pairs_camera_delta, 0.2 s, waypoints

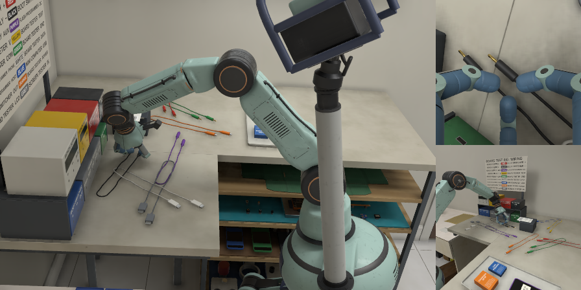R -255 16 1538, 9 46 88, -25 87 -43, 19, tips 0 -18 133, 15 9 132, -15 9 132. Base. Camera 1683, 6 -86 -51

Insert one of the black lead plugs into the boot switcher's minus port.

position x=+1 y=+11 z=+12 rotation rx=+0.0 ry=-0.1 rz=+0.0 grip=+1 index index_x=+0 index_y=+0 index_z=+0 middle middle_x=+0 middle_y=+0 middle_z=+0 | base forward=+0 left=+0 turn_left=+0.0
